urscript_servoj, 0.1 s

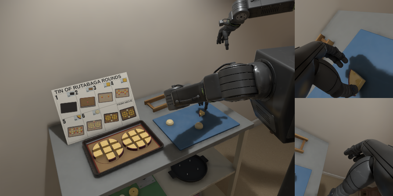R joints 123 12 -110 88 86 -69 77, 568 21 429, 0 0 -100, 100 0 0, 81, tips 13 -10 103, 18 89 104, 3 90 105, -11 90 102, -24 88 86. L joints 53 27 -81 85 21 -65 74, 573 94 65, 0 1 -100, -100 -7 0, 46, tips 13 -10 104, 20 -69 106, 5 -68 105, -8 -33 55, -18 -33 50. Torso joints 865. Base. Camera -444 524 781, 85 -9 -51, -14 -99 -6
servoj([2.1419, 0.2160, -1.9251, 1.5424, 1.5021, -1.2002, 1.3525]) # right
rq_move(0) # right
set_thumb([0.013, -0.010, 0.103]) # right
set_index([0.018, 0.089, 0.104]) # right
set_middle([0.003, 0.090, 0.105]) # right
set_ring([-0.011, 0.090, 0.102]) # right
set_little([-0.024, 0.088, 0.086]) # right
servoj([0.9224, 0.4723, -1.4121, 1.4755, 0.3719, -1.1275, 1.2904]) # left
rq_move(110) # left
set_thumb([0.013, -0.010, 0.104]) # left
set_index([0.020, -0.069, 0.106]) # left
set_middle([0.005, -0.068, 0.105]) # left
set_ring([-0.008, -0.033, 0.055]) # left
set_little([-0.018, -0.033, 0.050]) # left
set_torso([0.865])
set_base([0.000, 0.000, 0.0000])

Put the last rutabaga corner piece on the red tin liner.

servoj([0.8954, 0.4589, -1.4152, 1.4146, 0.3539, -1.0669, 1.2921]) # left
set_index([0.020, -0.068, 0.106]) # left
set_base([0.000, 0.000, -0.0003])
